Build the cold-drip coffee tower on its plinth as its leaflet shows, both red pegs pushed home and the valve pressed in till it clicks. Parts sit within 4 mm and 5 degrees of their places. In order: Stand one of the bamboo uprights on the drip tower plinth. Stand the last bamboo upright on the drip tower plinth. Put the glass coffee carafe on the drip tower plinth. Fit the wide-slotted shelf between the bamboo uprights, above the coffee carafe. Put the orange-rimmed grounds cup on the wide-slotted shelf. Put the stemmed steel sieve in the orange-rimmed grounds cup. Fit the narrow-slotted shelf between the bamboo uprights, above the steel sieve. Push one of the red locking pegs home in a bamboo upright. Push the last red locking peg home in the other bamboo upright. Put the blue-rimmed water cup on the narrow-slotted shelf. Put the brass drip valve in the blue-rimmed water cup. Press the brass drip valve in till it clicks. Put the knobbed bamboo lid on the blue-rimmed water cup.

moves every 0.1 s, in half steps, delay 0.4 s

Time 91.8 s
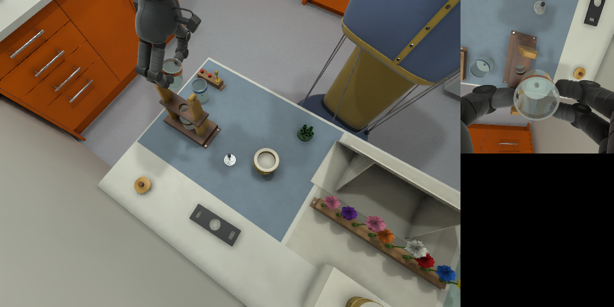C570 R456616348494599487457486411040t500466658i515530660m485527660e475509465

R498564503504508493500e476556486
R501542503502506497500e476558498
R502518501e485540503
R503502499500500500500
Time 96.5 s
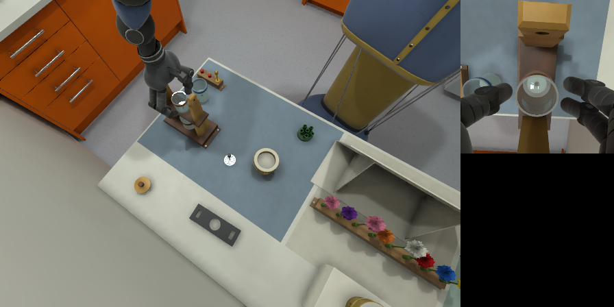C570 R452649352510599494444501417065t500456671i515543673m485543673e466528459

R529408484485488526500i500492497m500492497e520462541
R541424477483484530500t500502498i500489499m500494499e518470533
R547438469483482530500t500503500i500494500m500495500e515476522
R553452463487480527500t500505500i500495500m500495500e512476507
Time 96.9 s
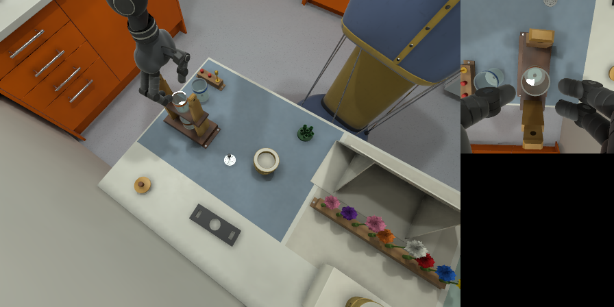C570 R453630352503599490447493415043t500466662i515531662m485531662e470519466

R559464457490476526500t500506500i500497500m500495500e511476488
R567478450494474527500m500496500e509476468
R574494445498472524500t500504500e506478448
R576516442503468520500t500504500e503484433
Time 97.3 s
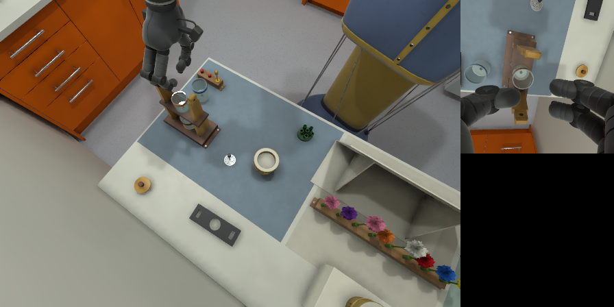C570 R460615346484596478461473412031t500470659i515522660m485524660e474512470

R575536441506466515500t500499500e500492422
R565558445507470513500t500501499i500498499m500497499e493508418
R557572452506472510500t500502500i500499500m500499500e491520419
R547588462504474509500t500504499i500498499m500498499e486536428
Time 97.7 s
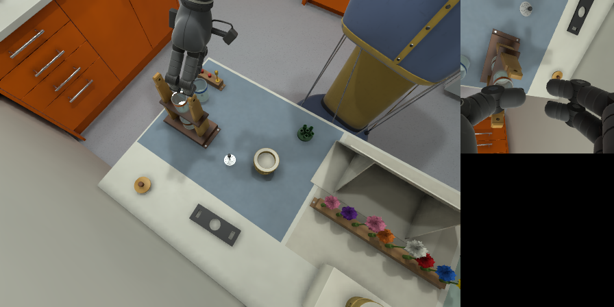C570 R473612335472591471484466407022t500476659i515520660m485520660e476506459

R536594468502478508500t500506498i500496498m500497498e483546433
R526600474502484508500t500501500i500501500m500501500e478558437
R522604478501486507500i500502501e480562443
R513604485501488507500e478566453
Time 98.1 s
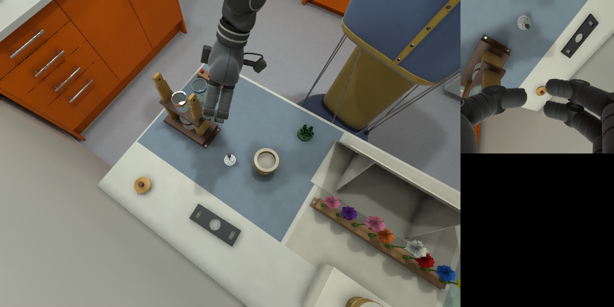C570 R486626323470590470508471405019t500478658i515519660m485519660e475508441

R509604489500490504500t500499501e478572458
R505596491500492504500e480566466
R503586495498494503500e482564474
R502564497498496503500e476572493
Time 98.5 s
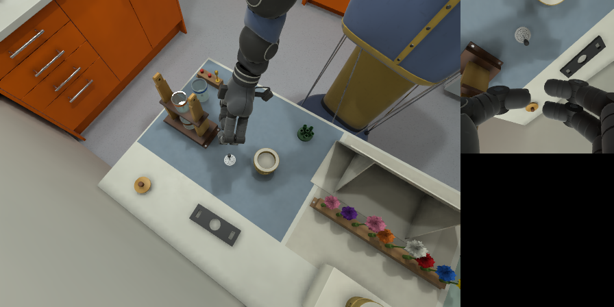C570 R491648318469589468521473406016t500480658i515519660m485519659e471519427

R500542500e475574509
R500520500e481554513
hold
hold
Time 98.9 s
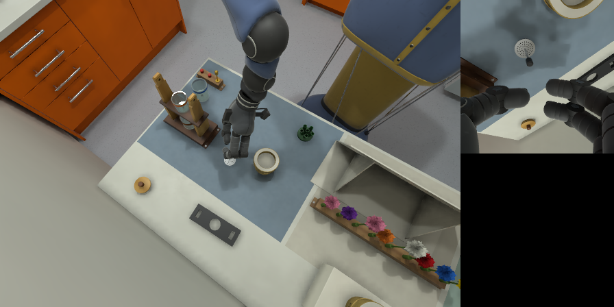C570 R491667316468589466527474407018t500479659i515519660m485519660e468532420

hold
hold
R496510500
R490526497
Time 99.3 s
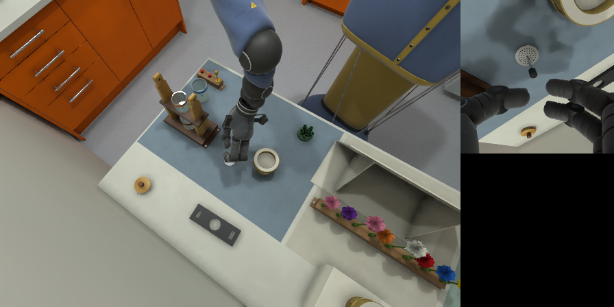C570 R491672316468588466527474407018t500479659i515519660m485519660e466538421

R490538494
R491540492
R494534494e495530493
R497522496e497516498
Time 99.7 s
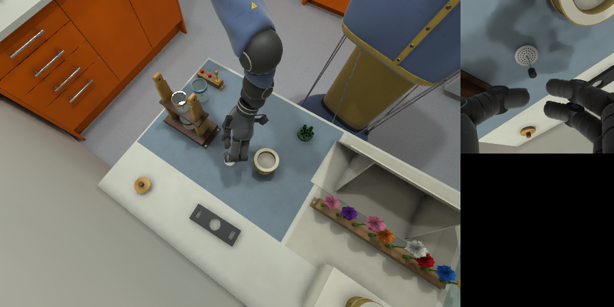C570 R490673316468588466527474407018t500479659i515519660m485519660e465540421

R501510498e498512499
R503502499
hold
Rt500505500i500496500m500496500
